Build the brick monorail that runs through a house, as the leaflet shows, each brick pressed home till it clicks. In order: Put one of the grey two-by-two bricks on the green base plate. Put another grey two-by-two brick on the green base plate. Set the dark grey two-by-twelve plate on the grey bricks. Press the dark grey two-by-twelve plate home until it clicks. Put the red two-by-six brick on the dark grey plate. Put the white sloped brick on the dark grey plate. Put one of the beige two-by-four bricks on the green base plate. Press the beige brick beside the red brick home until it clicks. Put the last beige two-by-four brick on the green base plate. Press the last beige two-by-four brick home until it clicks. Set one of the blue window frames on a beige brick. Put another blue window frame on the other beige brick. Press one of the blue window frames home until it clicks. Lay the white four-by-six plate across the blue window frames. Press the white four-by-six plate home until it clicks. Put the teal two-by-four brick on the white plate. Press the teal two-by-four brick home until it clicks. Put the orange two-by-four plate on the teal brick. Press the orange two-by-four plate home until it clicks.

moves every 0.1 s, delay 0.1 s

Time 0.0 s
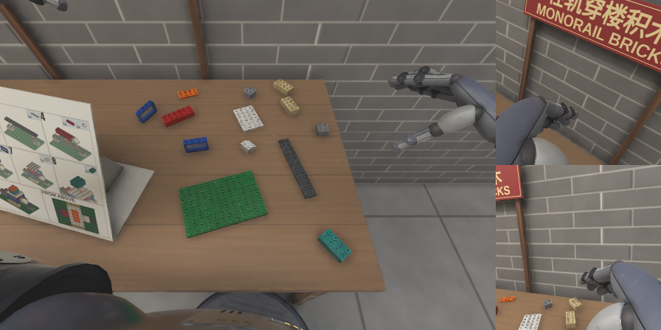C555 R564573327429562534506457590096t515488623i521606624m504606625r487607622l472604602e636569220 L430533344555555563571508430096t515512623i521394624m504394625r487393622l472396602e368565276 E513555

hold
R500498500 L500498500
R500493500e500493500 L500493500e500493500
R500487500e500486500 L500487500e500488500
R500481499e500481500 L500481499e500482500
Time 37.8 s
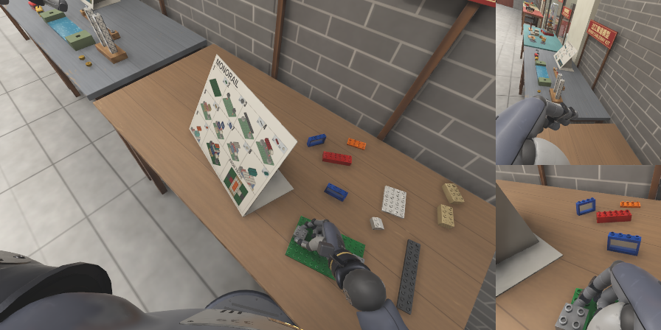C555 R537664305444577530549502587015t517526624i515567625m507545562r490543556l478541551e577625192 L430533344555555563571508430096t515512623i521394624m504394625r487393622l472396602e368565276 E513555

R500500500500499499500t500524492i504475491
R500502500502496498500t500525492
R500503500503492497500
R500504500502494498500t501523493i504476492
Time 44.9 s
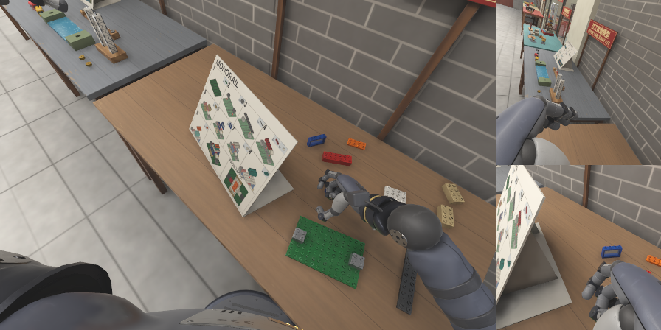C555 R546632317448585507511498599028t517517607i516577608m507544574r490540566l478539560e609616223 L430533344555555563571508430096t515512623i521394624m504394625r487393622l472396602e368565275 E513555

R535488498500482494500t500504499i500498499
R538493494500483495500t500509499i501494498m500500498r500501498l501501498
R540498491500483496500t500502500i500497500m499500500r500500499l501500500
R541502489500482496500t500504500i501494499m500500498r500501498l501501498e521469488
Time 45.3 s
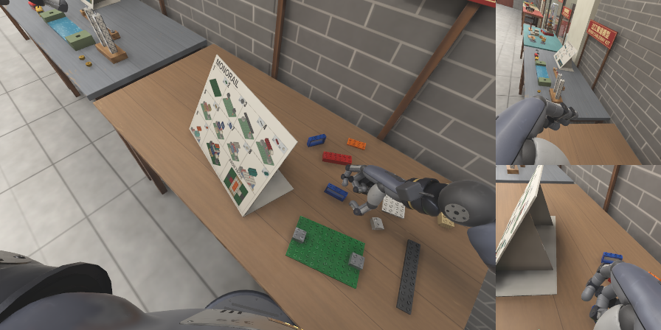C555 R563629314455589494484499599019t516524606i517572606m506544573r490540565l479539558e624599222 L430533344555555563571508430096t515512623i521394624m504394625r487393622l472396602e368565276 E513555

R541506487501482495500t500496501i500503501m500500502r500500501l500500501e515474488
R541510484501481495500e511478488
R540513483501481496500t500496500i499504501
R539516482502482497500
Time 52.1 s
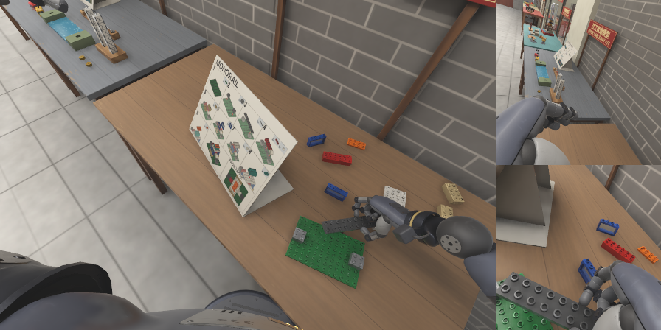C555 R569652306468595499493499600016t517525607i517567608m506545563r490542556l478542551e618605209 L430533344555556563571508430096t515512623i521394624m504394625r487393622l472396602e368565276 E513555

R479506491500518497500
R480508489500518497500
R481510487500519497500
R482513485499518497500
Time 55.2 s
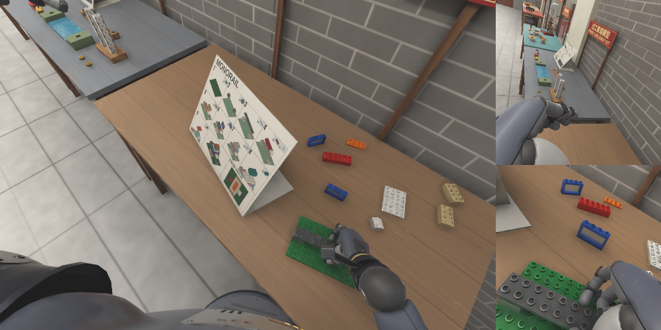C555 R554667297473595513544501590016t517525606i517567607m506545563r490542556l478542551e582623191 L430533344555555563571508430096t515512623i521394624m504394625r487393622l472396602e368565276 E513555

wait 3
R500501500t500511496i502488495m500500501r500500501l501499501
R500499500
R500499500t500504499i501496499l500500501
Rt500499500i500501500m500500499r500500499l500501499
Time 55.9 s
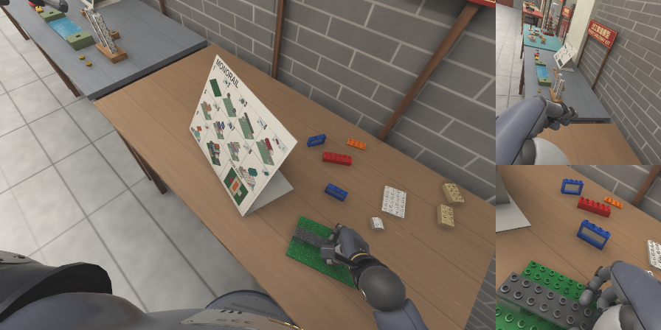C555 R554666296473595512544501590016t517525607i517567608m506545564r490542557l478541552e582623191 L430533344555556563571508430096t515512623i521394624m504394625r487393622l472396602e368565275 E513555

Rt500497500i500502500m500500499
R500499500t499496501i499504500l500500499
Rt499495500i499505500r500500501
Ri499505500m500499505l500500503
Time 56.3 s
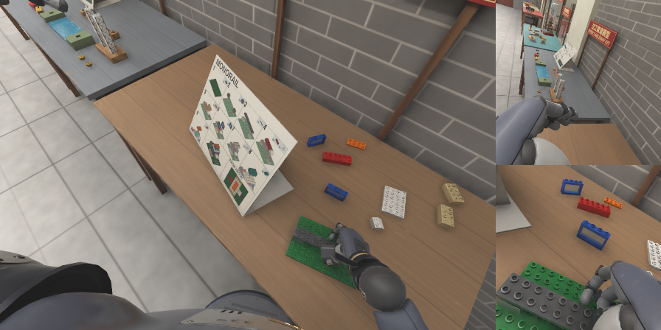C555 R554666296473595512544501590022t516521607i517571608m506545563r490542556l478542551e582623191 L430533344555555563571508430096t515512623i521394624m504394625r487393622l472396602e368565276 E513555

Rt500498499m500500506r500498506l500499504
Rm500500506r500499505l501498506
Rm500500506l501499503
R500499500m500499505r500500502
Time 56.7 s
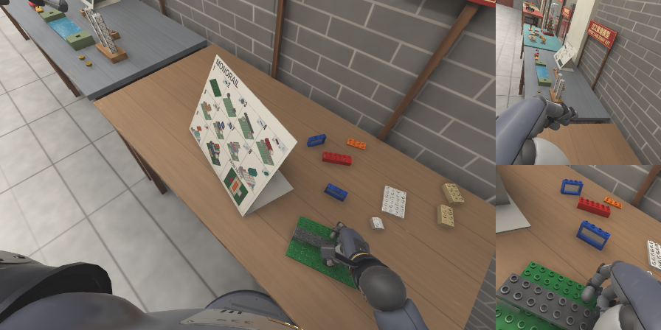C555 R554666297473595512544501590025t516519606i516574608m506544570r490541562l478540556e582623191 L430533344555555563571508430096t515512623i521394624m504394625r487393622l472396602e368565276 E513555

R500494500r500500502l500500502
R500489501500500499500r500500502
R502488506501500494500r500500502
R504491511502501490500r500500502
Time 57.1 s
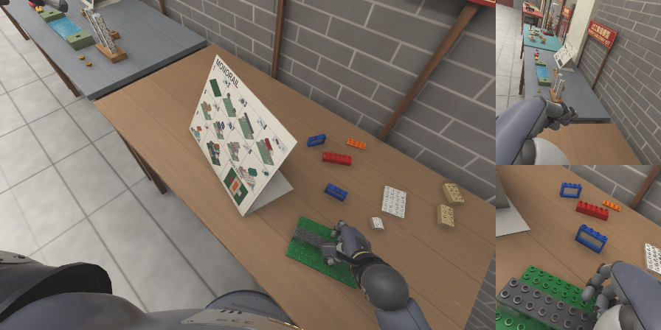C555 R554662298476596513544499590024t516519606i516574608m506543574r490541564l478540558e581624193 L430533344555555563571508430096t515512623i521394624m504394625r487393622l472396602e368565276 E513555

R506499514502501490500l501499501
R507508514501500491500r500500502
R505511509501500495500e500504508
R502510503
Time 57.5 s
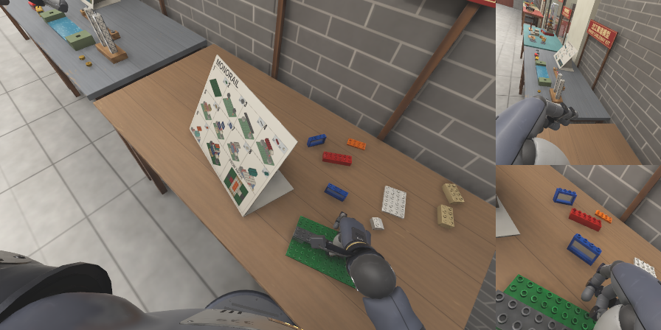C555 R557664303488598515544492589024t516519606i516574608m506543574r490541566l479539559e579627197 L430533344555556563571508430096t515512623i521394624m504394625r487393622l472396602e368565275 E513555

R501508500
R501512499
R501515499t500499501
R501517499
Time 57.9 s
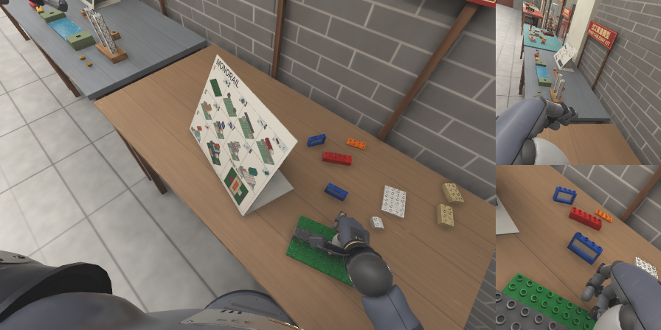C555 R558665304488598516544491589023t517521605i516574608m506543574r490541566l479539559e580627198 L430533344555555563571508430096t515512623i521394624m504394625r487393622l472396602e368565276 E513555

R501519499
R501522499t499497502
R501522499
R501521499t499496503
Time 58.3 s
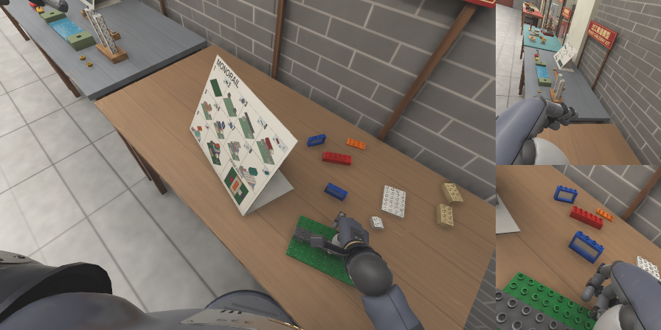C555 R558666304487598515544492590022t518522605i516574608m506543574r490541566l479539559e580627199 L430533344555555563571509430096t515512623i521394624m504394625r487393622l472396602e368565277 E513555

R501514500t499495503
R501506500t498495503
R501498501t498494503
R500491500t497495503
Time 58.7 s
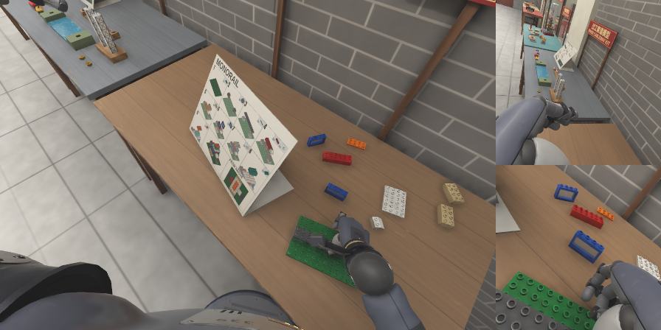C555 R557665303487598514544493590025t517519607i516574608m506543574r490541566l479539559e579627198 L430533344555556563571508430096t515512623i521394624m504394625r487393622l472396602e368565275 E513555

R500491499
Rt500501499
Rt501503498
hold
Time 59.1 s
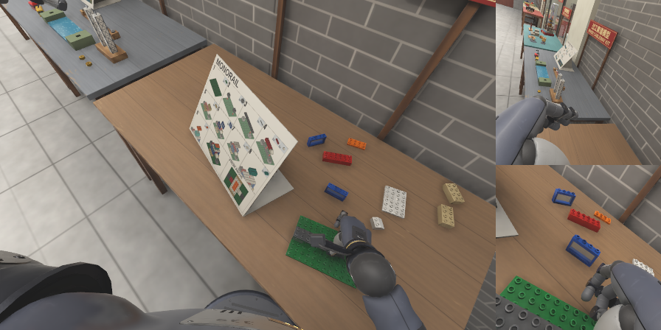C555 R557663303488598515544491589026t516517607i516574608m506543574r490541566l479539559e579627197 L430533344555555563571508430096t515512623i521394624m504394625r487393622l472396602e368564276 E513555

R500500501
R500495500
R500490500
R500486500
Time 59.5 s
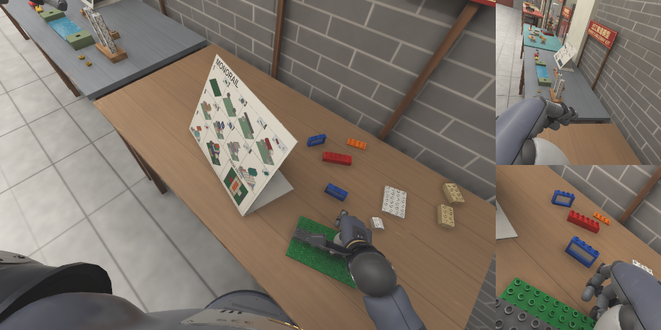C555 R557660303488598515544491589025t516519606i516574608m506543574r490541566l479539559e579627198 L430533344555555563571508430096t515512623i521394624m504394625r487393622l472396602e368565276 E513555

R500484500
R500486500e505499505
R500490500e505499504
R501495500e502500502
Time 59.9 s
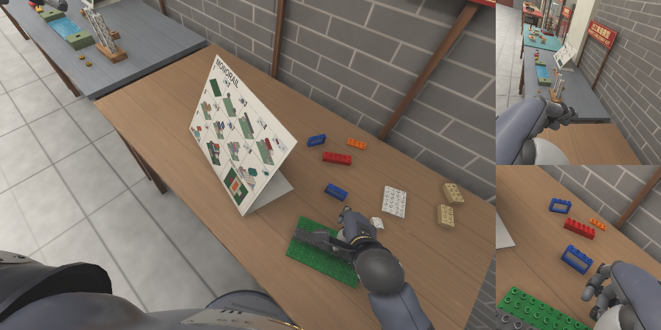C555 R557655303488598515544491589025t516519606i516574608m506543574r490541566l479539559e580627199 L430533344555555563571508430096t515512623i521394624m504394625r487393622l472396602e368565276 E513555

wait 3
Rt500500501i500501502
Rt502496508i499507510
Rt501486515i498519516
Rt500476516i499525514
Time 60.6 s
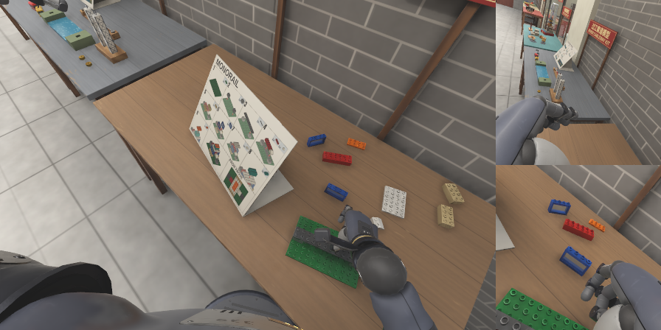C555 R557654303488598515544491589029t517517611i515579615m506543574r490541566l479539559e580627199 L430533344555555563571508430096t515512623i521394624m504394625r487393622l472396602e368565276 E513555

Rt498474508i500519506
Rt499482502i501510500
Rt499493499i501504499
Rt499497499
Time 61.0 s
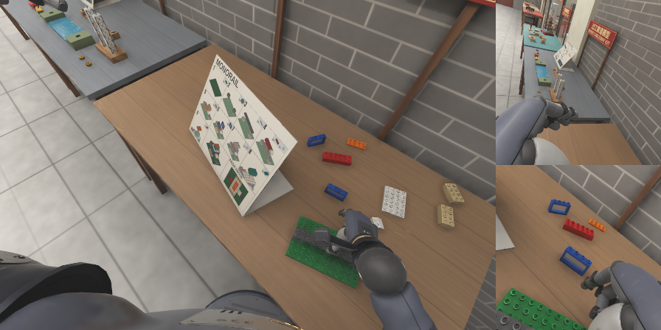C555 R557654303488598515544491589068t516489623i515601625m506543574r490541566l479539559e580627199 L430533344555555563571508430096t515512623i521394624m504394625r487393622l472396602e368565276 E513555

hold
R501498502t499509501i500493501
R505494508t500515502i500488502
R511489517501499502500i500488501
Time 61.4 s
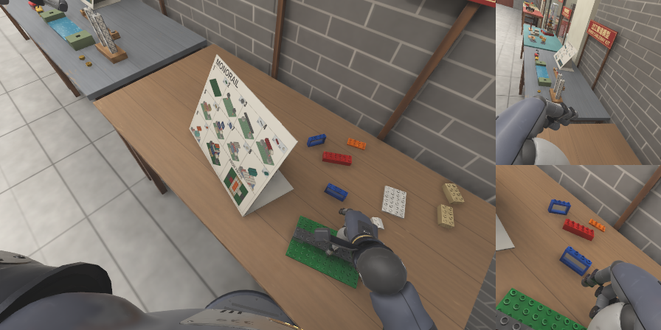C555 R558654304488598515544491589065t515492623i515600625m506543574r490541566l479539559e581628201 L430533344555555563571508430096t515512623i521394624m504394625r487393622l472396602e368565276 E513555

R517485528502498505500i500488500
R522483536502497508500i500489500
R524487541503496511500i499490500
R524492544504495513500t500497499i500494500r500500499
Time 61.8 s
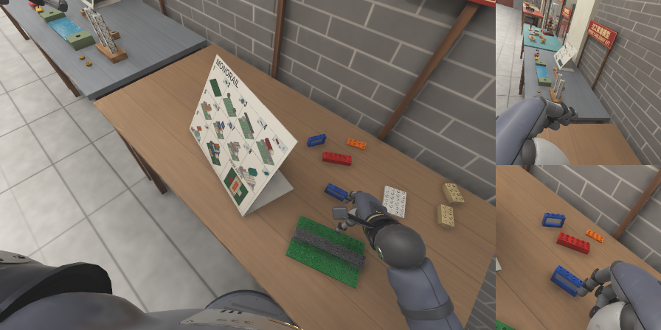C555 R565647317479596517542493591045t516504626i515585626m506543574r490541566l479539559e589627214 L430533344555555563571508430096t515512623i521394624m504394625r487393622l472396602e368565276 E513555

R524498546503495512500t500496499i500500499r500499500
R523502547503495511500t499505500i500499500
R521507547502495509500t500508499
R520511547501494507500t500510499
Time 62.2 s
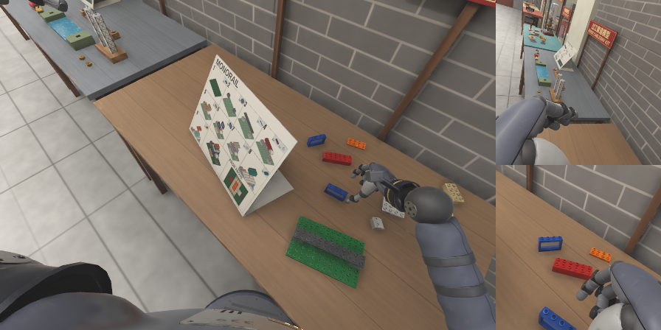C555 R575647337461590519535496594044t515504625i515582625m506543574r490540566l479539559e597624230 L430533344555555563571508430096t515512623i521394624m504394625r487393622l472396602e368565276 E513555

R519514547500494505500t500502500i500495500
R517515546499494503500t501518498i502479496m500500498r500501498l500500499
R516516545499494502500t500503500i500501500m500500501r500501500l500500501
R514515540499495501500t500501500i500506500l500500501
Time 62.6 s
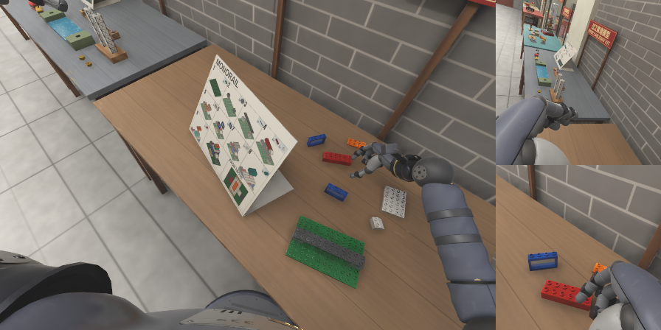C555 R583652358452587514526499596024t516517624i516569624m507543573r490540565l479539559e598619250 L430533344555556563571508430096t515512623i521394624m504394625r487393622l472396602e368565276 E513555

R510512529499497500500r500500501
R505509519
R502505508
hold
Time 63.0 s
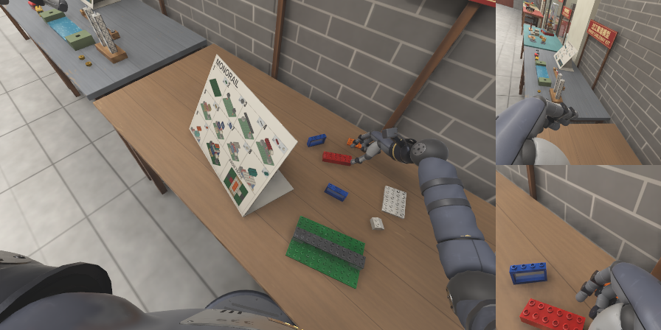C555 R587656369451586511522500597033t515514624i515580625m506543575r490540566l478539560e596615261 L430533344555556563571508430096t515512623i521394624m504394625r487393622l472396602e368565275 E513555

hold
hold
R494501503t500502500
R487503507t500512499i500490500m500500498r500500499l500500499
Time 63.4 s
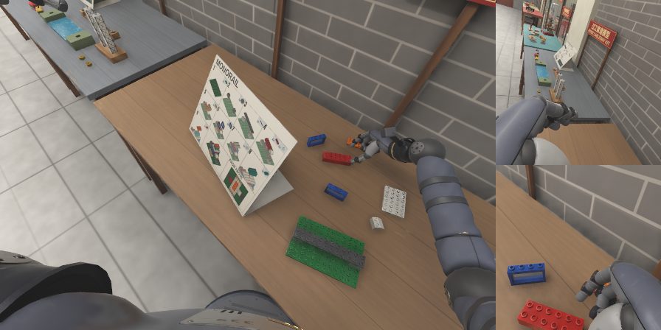C555 R587656369451587511523500597033t515513624i515580625m506543575r490540566l478539560e596615261 L430533344555555563571508430096t515512623i521394624m504394625r487393622l472396602e368565276 E513555

R483509508t500504500i500497500m500500499r500499500l501500500
R483515508t501512498i501488498m500500499r500500499l500500499
R489520505t500497500i500502500m500500501r500500501l501500500
R495522502
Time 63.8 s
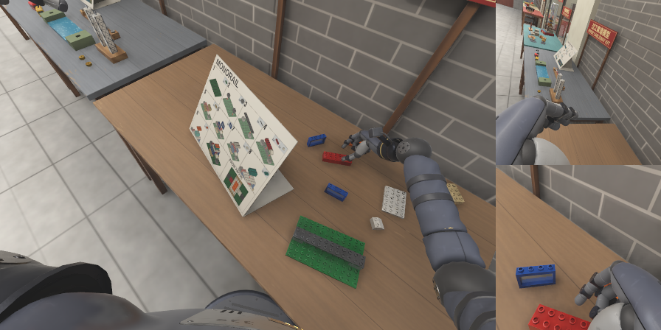C555 R580661373451587511523500597019t516523624i516571624m506543573r490540566l479539559e591616265 L430533344555555563571508430096t515512623i521394624m504394625r487393622l472396602e368565276 E513555

R499519500
R500513500
R500506500
Rr500500499
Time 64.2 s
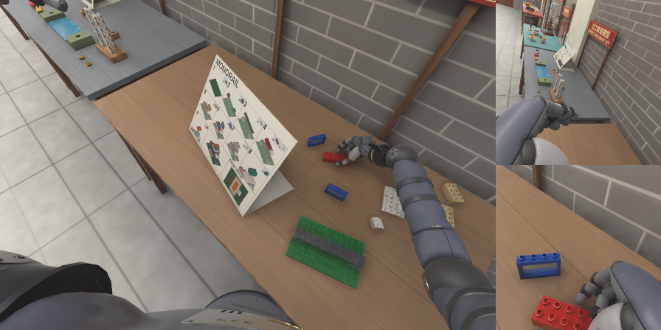C555 R579668373451587511523500597027t515518624i515576625m506543574r490540567l479539559e589617266 L430533344555556563571508430096t515512623i521394624m504394625r487393622l472396602e368565276 E513555

hold
Rt500504500i500496500
Rt500511500i500489500
Rt501510499i501491499m500500499r500500499
